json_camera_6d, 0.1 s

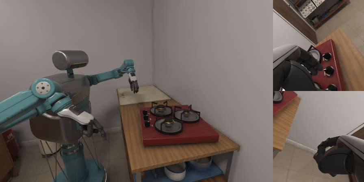R -183 177 472, 5 96 29, 97 1 -23, 0, tips 32 78 95, 29 110 121, 5 40 64. L -23 -5 977, 5 95 29, -41 -25 88, 46, tips 15 -17 125, 21 -77 126, 4 -77 125. Base. Camera 529, -5 -96 -29
{"right": {"position": [-0.183, 0.177, 0.472], "rotation": [0.226, -0.292, 0.929, 0.973, 0.014, -0.232], "gripper": 0.000, "thumb": [0.032, 0.078, 0.095], "index": [0.029, 0.110, 0.121], "middle": [0.005, 0.040, 0.064]}, "left": {"position": [-0.023, -0.005, 0.977], "rotation": [-0.910, 0.167, -0.380, -0.412, -0.247, 0.877], "gripper": 0.046, "thumb": [0.015, -0.017, 0.125], "index": [0.021, -0.077, 0.126], "middle": [0.004, -0.077, 0.125]}, "base": [0.000, 0.000, 0.000]}

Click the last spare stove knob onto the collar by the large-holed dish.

{"done": true}
